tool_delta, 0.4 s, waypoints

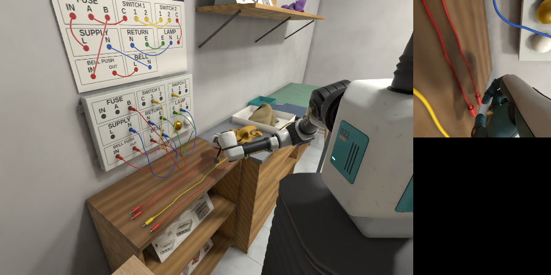R 76 576 960, 39 72 58, -81 -3 58, 9, tips 18 30 106, 18 64 108, 6 43 75, -10 40 66, -21 39 60. Base. Camera 1404, 0 47 88, 100 0 0

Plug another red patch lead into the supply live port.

R503502527500488500501t500500500i500500500m500500500r500500499l500500500 B500500500
